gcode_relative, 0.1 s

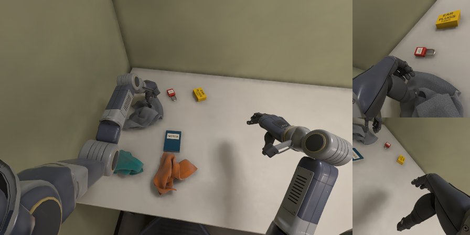R 438 -234 192, 13 3 -99, 93 35 13, 96, tips 15 -13 123, 21 105 125, 4 106 125, -13 107 121, -28 105 102. L 667 213 62, 0 0 -100, -97 25 0, 30, tips 15 -24 124, 21 -69 125, 4 -70 125, -13 -70 121, -28 -71 110. Base. Head 8 55. Camera 105 10 734, 57 8 -82, 14 -99 0

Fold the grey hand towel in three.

T1 G91 G1 X-1.3 Y0.0 Z0.5
T2 G91 G1 X-1.2 Y0.0 Z0.9
M100 (base) 5.7 0.0 0.0
